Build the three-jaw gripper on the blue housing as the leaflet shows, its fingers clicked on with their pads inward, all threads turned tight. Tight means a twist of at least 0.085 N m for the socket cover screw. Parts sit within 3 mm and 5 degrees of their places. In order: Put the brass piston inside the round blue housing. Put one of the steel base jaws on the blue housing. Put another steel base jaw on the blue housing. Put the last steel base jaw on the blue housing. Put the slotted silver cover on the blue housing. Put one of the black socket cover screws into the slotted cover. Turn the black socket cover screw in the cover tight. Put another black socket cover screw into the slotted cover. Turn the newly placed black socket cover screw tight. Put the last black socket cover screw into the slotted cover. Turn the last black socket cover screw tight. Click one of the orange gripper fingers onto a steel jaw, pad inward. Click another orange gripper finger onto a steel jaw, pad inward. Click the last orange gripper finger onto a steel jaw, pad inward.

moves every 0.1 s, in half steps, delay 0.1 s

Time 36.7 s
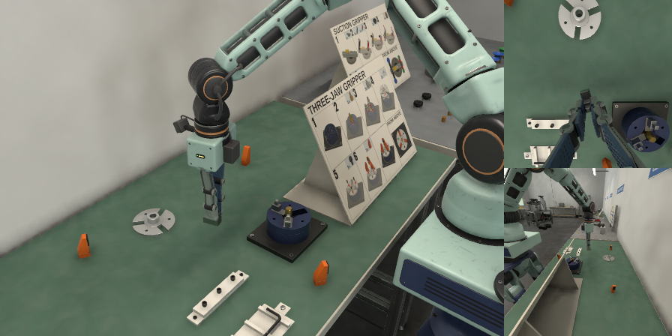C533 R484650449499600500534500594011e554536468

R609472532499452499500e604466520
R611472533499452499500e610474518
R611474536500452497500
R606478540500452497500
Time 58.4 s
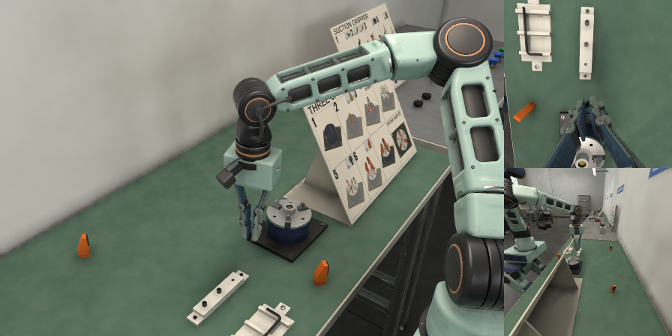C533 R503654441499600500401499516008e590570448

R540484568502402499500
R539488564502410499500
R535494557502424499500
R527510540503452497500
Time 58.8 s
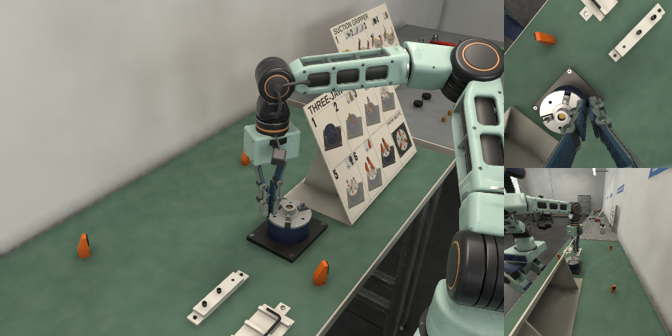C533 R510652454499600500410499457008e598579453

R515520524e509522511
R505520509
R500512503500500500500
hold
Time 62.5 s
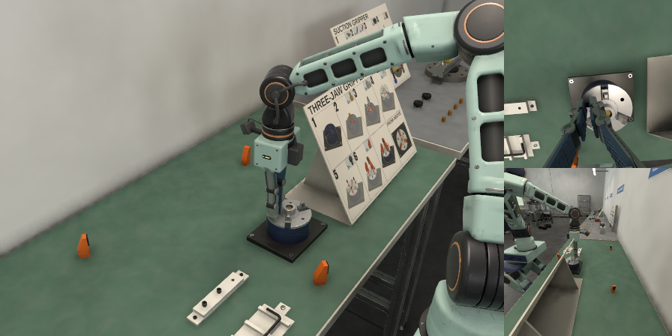C533 R513658458500600499565501576008e589553431

R501506502502616499500
R501506502502614499500
R501506502500614497500e483488480
R501506502499614498500e496500498
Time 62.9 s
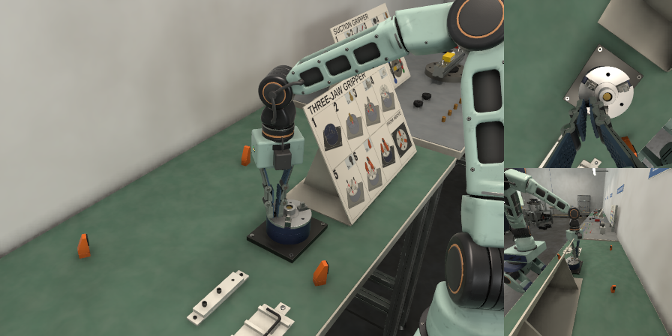C533 R513658458500600500600500509008e584549425

R501506502500616500500e501502504
R501506502500616500500e497498500
R501506502499616498500e495498497
R501506502499616498500
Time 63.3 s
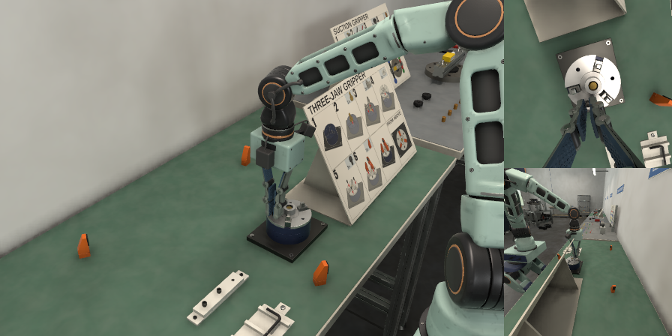C533 R513658458500600500563500422008e583548424

R501506502499608498500e480490480
R501506502500566500500
R501506502500524500500
hold
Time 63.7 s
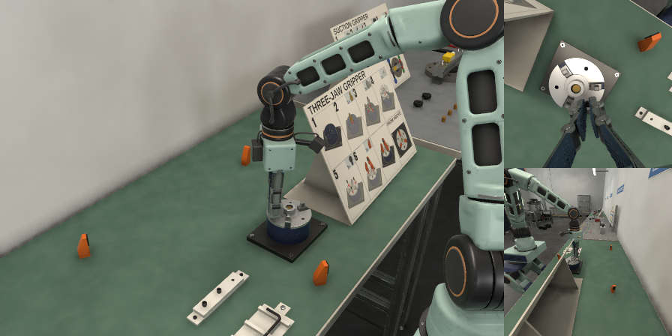C533 R513658458500600500507500400008e581546421

hold
R500500500
hold
hold
hold
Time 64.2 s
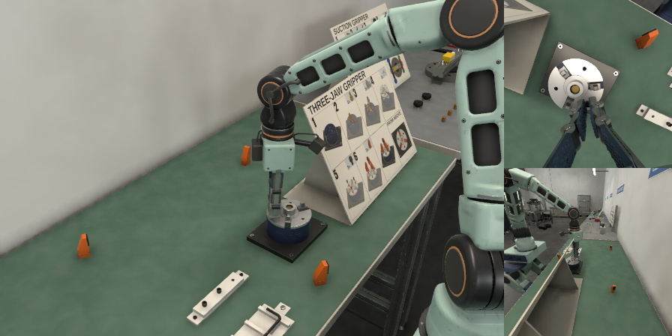C533 R513658458500600500505500400008e580546420

R500500500500500500510
R500500500500500500505
hold
hold
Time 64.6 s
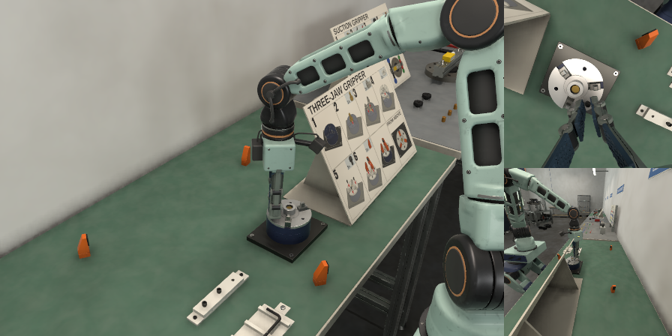C533 R513658458500600500505500400013e581546420

R500500500500500500503
R500492500
R500482500500496500500
R502482499500460500500
R502490499500416500500e530516532
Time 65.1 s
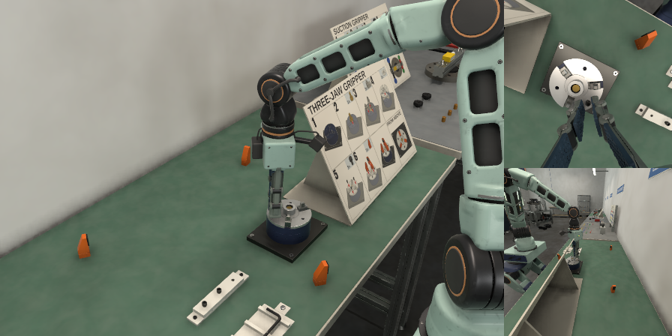C533 R513655458500600500511500401016e582546420

R501498502500392500500e539528548
R503500503500386500500
R500500500500386500500
R499500498500386500500e529532543
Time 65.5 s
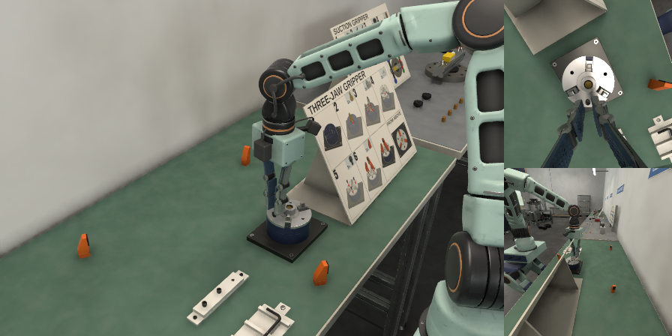C533 R513654458500600500579500439016e589551429

R500502500500386500500
R502502499500386500500
R502500499500386500500
R500500500500386500500e525544542
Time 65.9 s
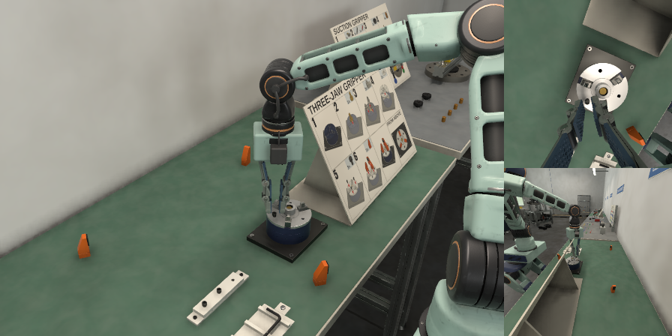C533 R513655458500600500598500522016e595559438

R500500500500386500500
R500502500500386500500
R500500500500388500500e515536529
R500500500500386500500
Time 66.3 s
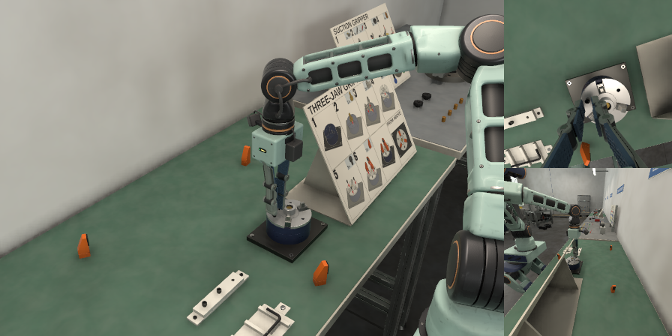C533 R513655458501600500555500583016e598567445

R500500500500384500500
R500502500498386501500
R498502501498386501500
R498500501500388500500
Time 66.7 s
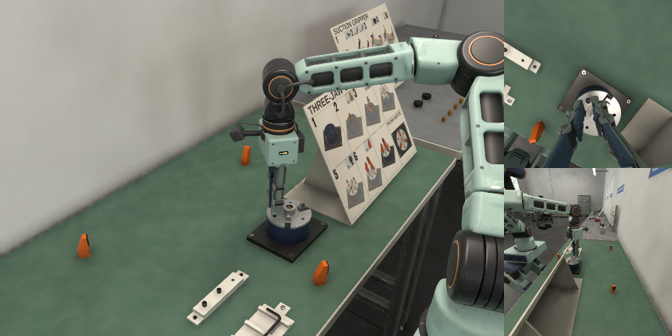C533 R513655458500600500471500596016e600576451

R499500498500386500500e499548527
R500500500500386500500
R500502500500386500500
R500502500501388502500e497542518
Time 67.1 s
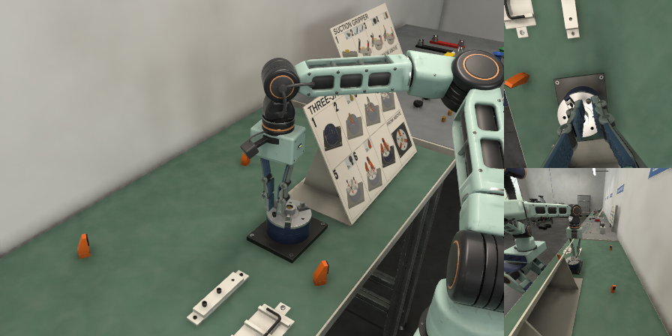C533 R513654458500600500404500529016e601588458

R500500500500388500500
R500500500500390500500
R499500498500424500500e493526511
R499500498500470500500
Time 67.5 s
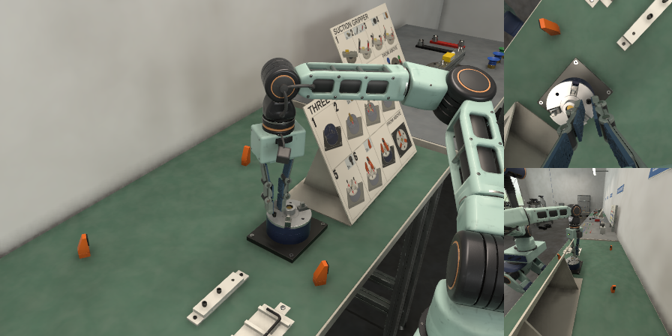C533 R513655458500600500413500450016e600596461

hold
hold
R500514500
R502526499
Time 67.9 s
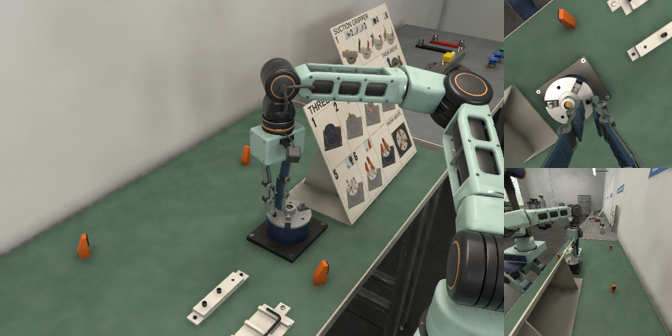C533 R513655458500600500416500445016e600597461

R502520499
R500506500500500500484
hold
hold
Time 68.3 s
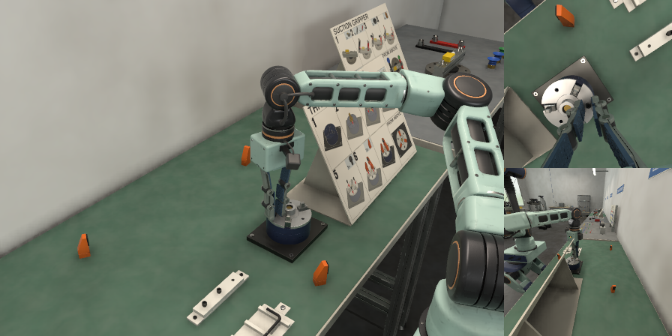C533 R513658458500600500416500445012e600598461

hold
hold
hold
R500500500500508500500
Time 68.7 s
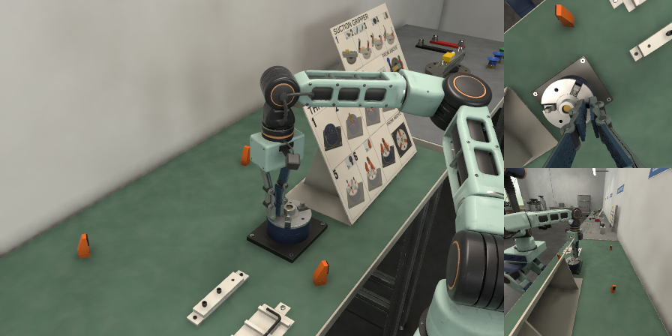C533 R513658458500600500416500445008e600598461

R500500500500548500500e502488496
R500500500500592500500
R501500502500612500500e504464486
R501500502502612499500
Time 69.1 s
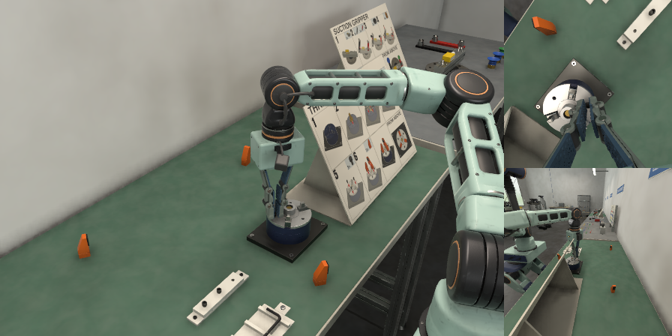C533 R513658458500600500401500490008e601593460

R503500500500612497500e501460483
R503500500499614498500
R503500500500614500500
R503500500502614499500e497458479
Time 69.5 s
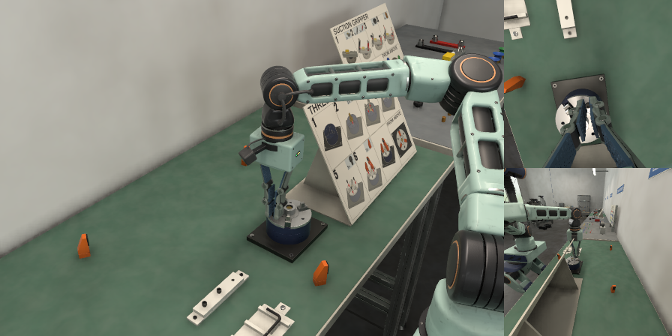C533 R513658458500600499428500569008e601583455

R503502500500614497500
R504502499499614498500
R504502499499614498500
R504502499500614497500e487454469
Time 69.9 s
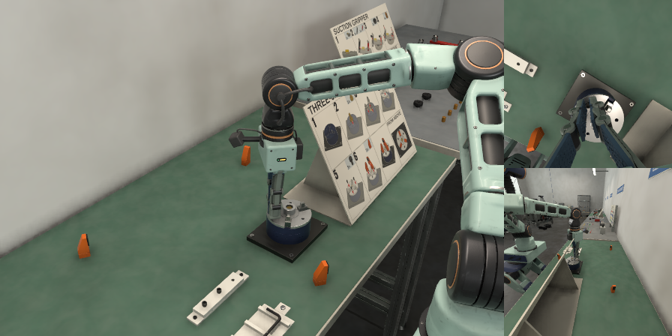C533 R513658458499600500507500600008e599573449

R504502499500612497500
R503502497499614498500
R503502497499616498500e480456464
R503502497497614497500
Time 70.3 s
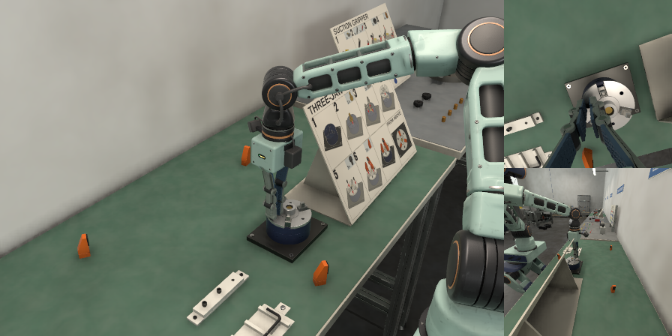C533 R513658459499600500580501559008e596563442

R503502497497614497500
R502502496500614497500
R502502496500614497500e473464460
R502502496499614498500
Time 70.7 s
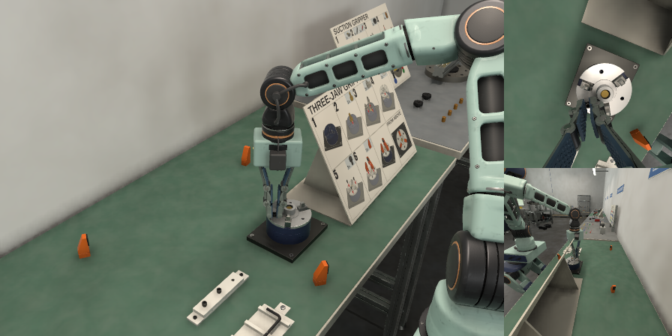C533 R513658459500600500597500476008e590555433

R500502497499614498500
R500502497499614498500
R500502497499612498500e473478468
R499502498499606498500
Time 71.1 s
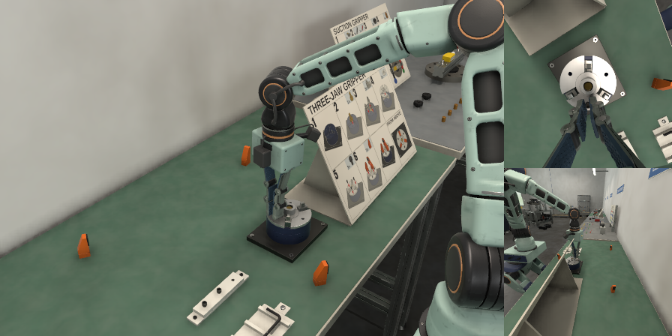C533 R513658458500600500544500410008e584549425

R500502500500566500500
hold
hold
hold
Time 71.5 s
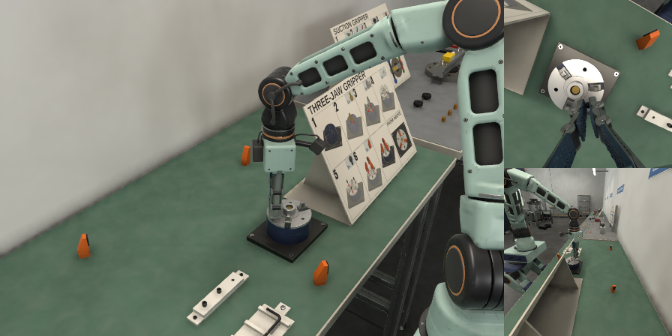C533 R513658458500600500505500400008e582547422

R500502500500500500510
R500502500500500500505
hold
hold
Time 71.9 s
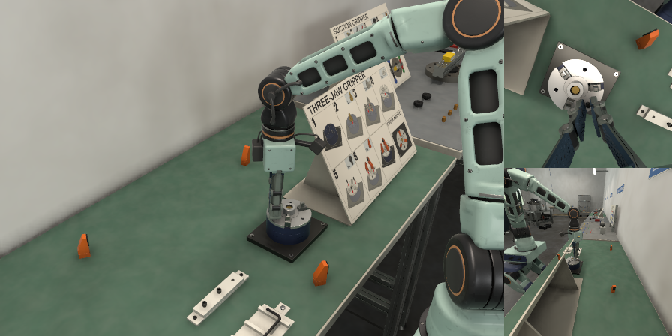C533 R513658458500600500505500400013e582547422

R500494500
R500480500
R500476500500474500500
R500484500500428500503e521510519
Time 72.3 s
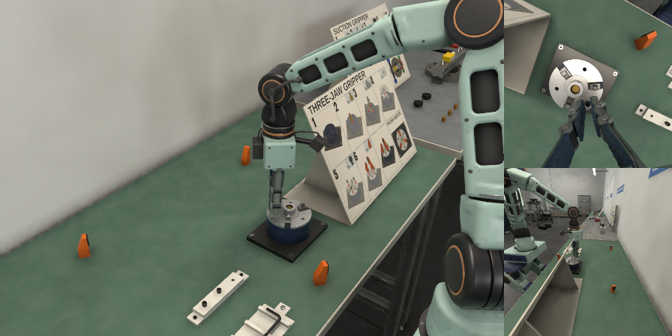C533 R513655458500600500513500401013e583546421

R501496502500396500500e527520535
R501500502500386500500
R500500500500386500500
R500500500500388500500e528532542
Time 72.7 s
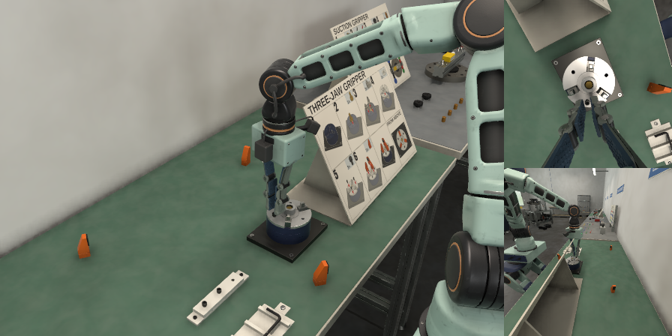C533 R513655458500600500582500443016e589551429

R500500500500386500500
R500500500500388500500
R499500498500386500500e526540543
R500502500501386502500
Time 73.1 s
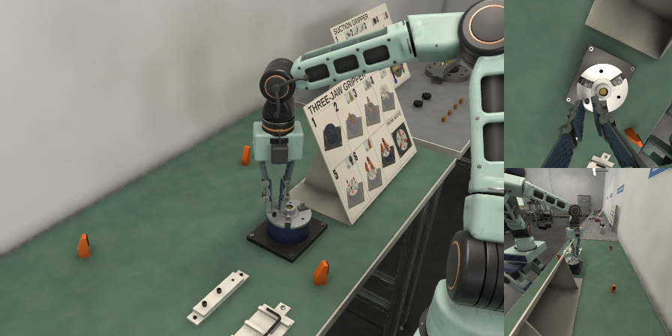C533 R513654458500600500597500526016e595559438

R500502500500386500500
R500500500500386500500
R498500501500386500500e515550539
R500500500500388500500
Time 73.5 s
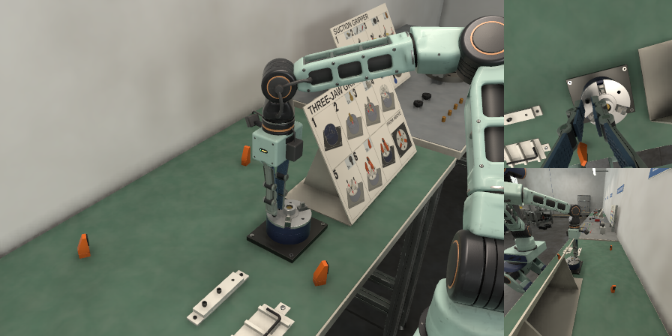C533 R513654458500600500552500586016e598566444

R499502498500386500500
R499502498500386500500
R500500500500386500500e505550530
R500500500500386500500
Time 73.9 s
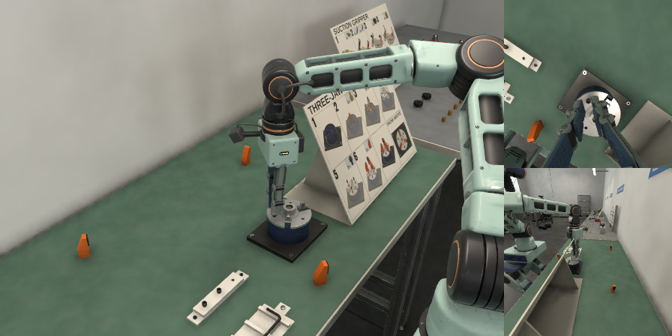C533 R513655458500600500467500595016e600577452

R500500500500388500500
R500500500500386500500e498546523
R500500500500386500500
R500502500500386500500
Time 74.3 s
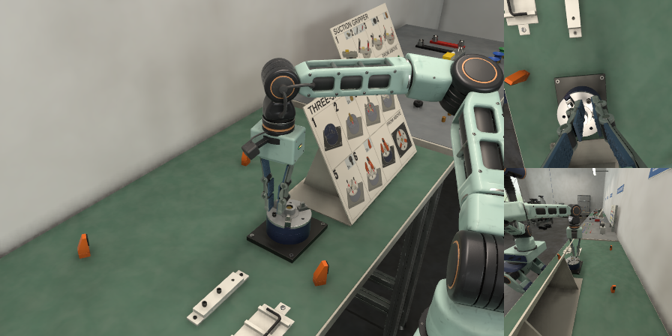C533 R513654458500600500407500536016e601587457

R499502498500386500500e493540516
R499500498500384500500
R500508500500412500500
R500522500500460500500
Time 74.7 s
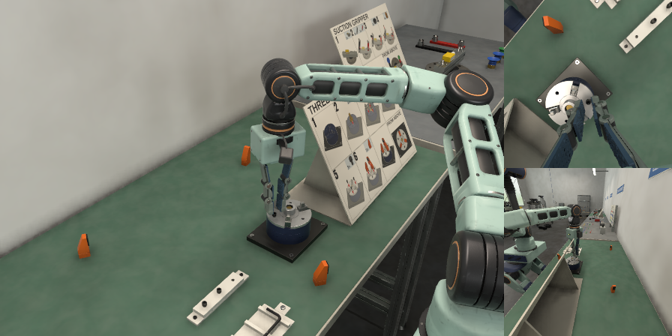C533 R513655458500600500411500454016e600596461

R500524500e497516505
R500512500e498512504
R500504500500500500484
hold
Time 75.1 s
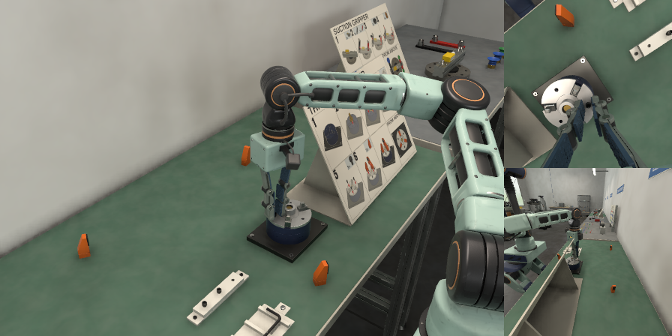C533 R513658458500600500416500445016e600600462

hold
hold
hold
hold
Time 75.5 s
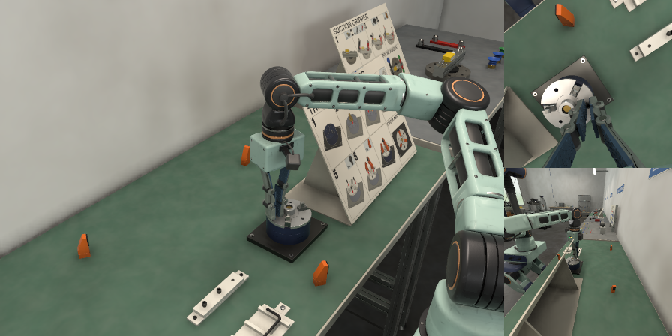C533 R513659458500600500416500445008e600600462

R500500500502526499500
R500500500502572499500
R501500502500604500500e504470489
R501500502500612500500
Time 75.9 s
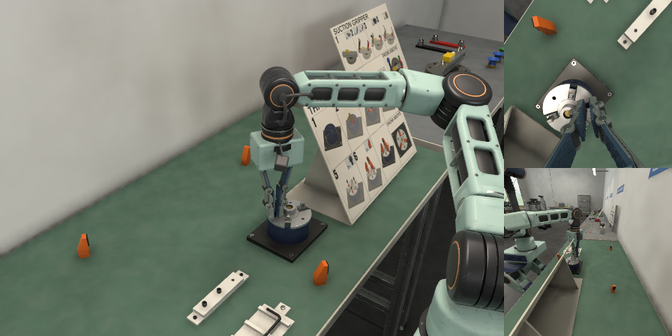C533 R513659458500600500402500479008e600597461

R501500502500612500500
R501500502500614500500e503462485
R503500500500614500500
R503500500499616498500
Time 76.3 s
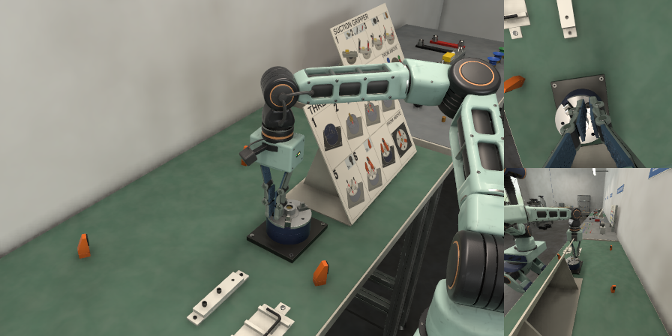C533 R513659458500600500420500560008e601589458

R503500500500614497500e496458480
R504500502500614497500
R504502502500614497500
R504502499500614497500e492454472
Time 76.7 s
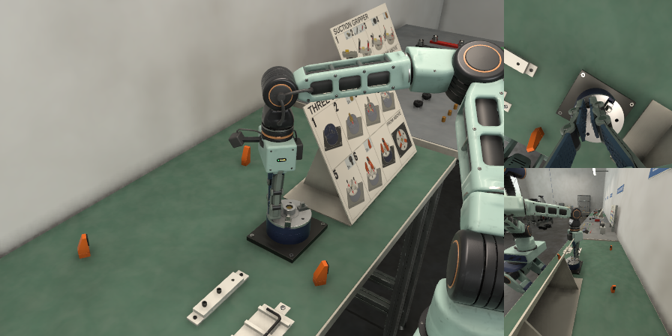C533 R513659458500600500496500600008e600580454

R504502499500614497500
R504502499499616498500
R504502499499616498500e487454466
R504502499500614497500
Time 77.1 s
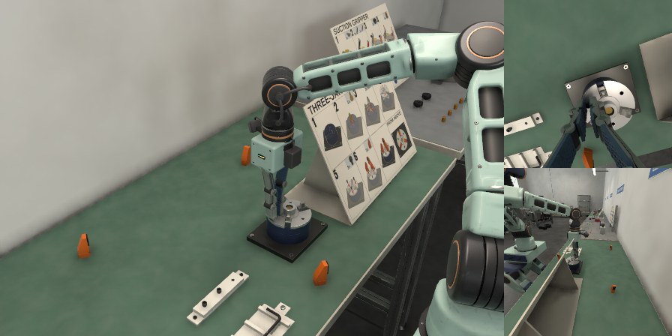C533 R513659459499600500574501567008e598569447

R504502499500612497500
R503502497499612498500e479460463
R503502497499612498500
R503502497499614498500
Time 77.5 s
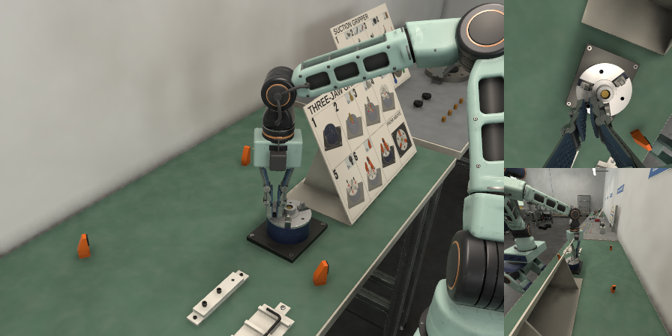C533 R513659459499600500599501487008e594560439

R503502497500614497500e472466461
R502502499500614497500
R502502499499614498500
R502502499499614498500
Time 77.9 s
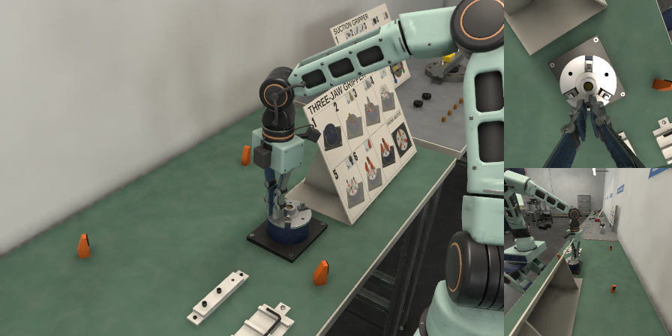C533 R513659458500600500544500410008e586550428

R502502499499588498500e479484476
R502502499500540500500
R500502500500510500500
hold
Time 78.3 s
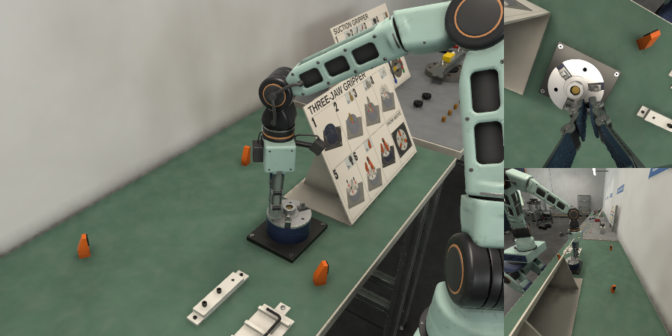C533 R513659458499600500505500400008e584548424

hold
R500502500500498500510
R500502500500498500505
hold
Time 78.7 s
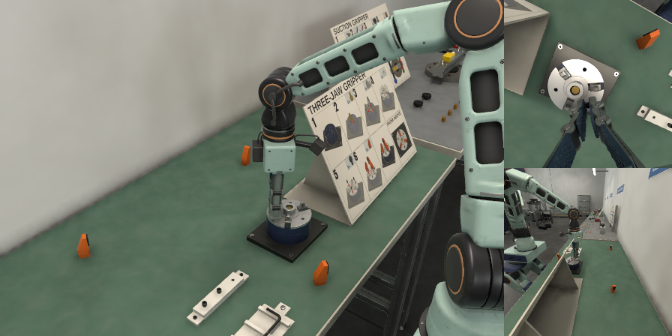C533 R513659458500600500505500400014e584548424

R500502500
R500492500
R500478500
R500476500500474500500
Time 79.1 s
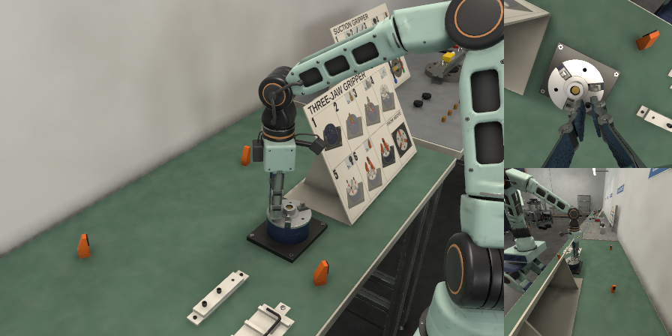C533 R513657458500600500506500400013e584547423

R500486500500428500500
R500496500500396500503e527522535
R498498501500388500500
R501500502500386500500
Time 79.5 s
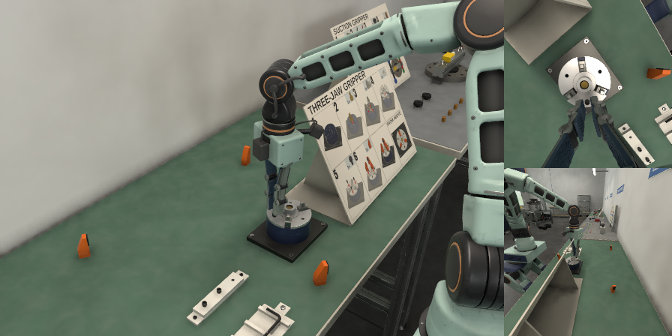C533 R513655458500600500559500420015e587550427

R500500500500386500500e528536542
R500500500500386500500
R498500501500386500500
R500502500500388500500e524542543
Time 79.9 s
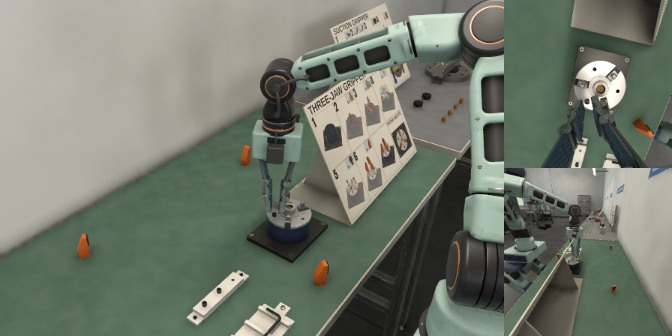C533 R513654458500600500600500494016e593557436

R500502500500386500500
R500500500500386500500
R499500498500386500500e517548538
R500500500500386500500
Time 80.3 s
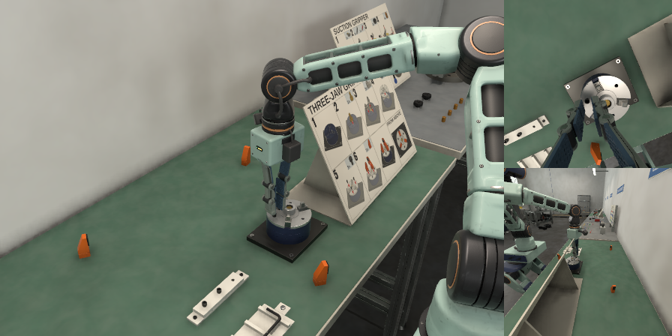C533 R513654458500600500568500573016e598566444

R500502500500388500500
R499500498500386500500
R499500498500386500500e508550530
R498500501500388500500
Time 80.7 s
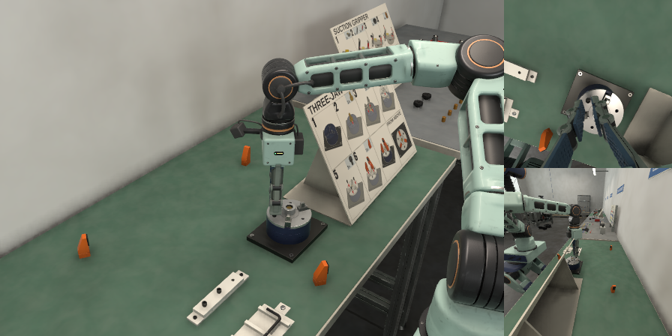C533 R513654458500600500478500598016e600580453

R500502500500386500500
R500502500500386500500e501546523
R500500500500386500500
R500500500500386500500
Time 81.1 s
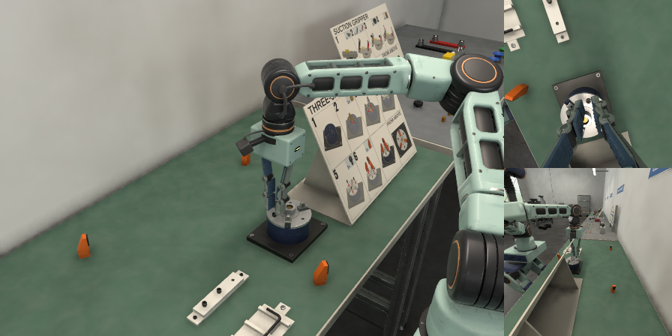C533 R513655458500600500411500546016e601589458

R499500498500386500500e496542517
R499500498500386500500
R500502500500388500500
R500508500500412500500e493532511
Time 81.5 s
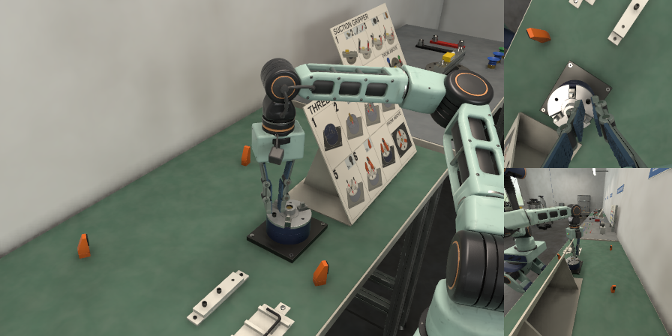C533 R513655458500600500404500472016e600596461

R500522500500458500500e497528508
R500526500e501516504
Re498504501
R500504500500500500484
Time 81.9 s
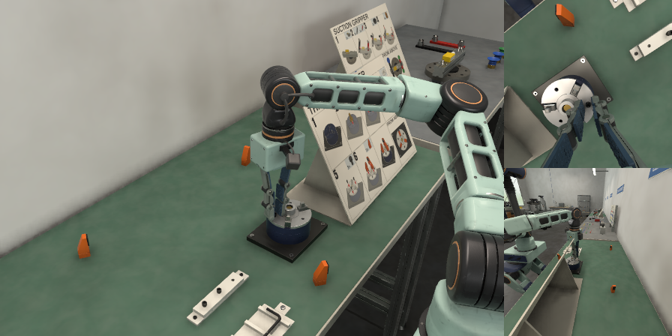C533 R513658458500600500416500445016e600602463

hold
hold
hold
hold
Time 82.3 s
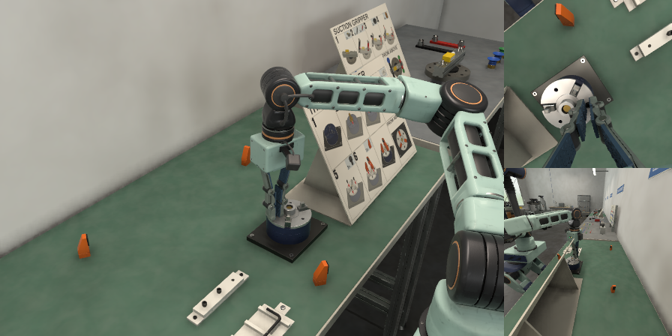C533 R513659458500600500417500445008e600602463

hold
R500500500500526500500
R500500500500574500500e502478493
R500500500499604498500
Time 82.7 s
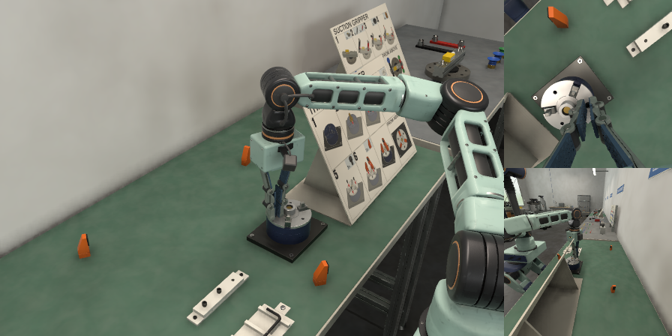C533 R513659458500600500409500459008e600601463

R501500502499612498500e504466489
R501500502502612499500
R503500500502612499500e503462485
R503500500500614500500
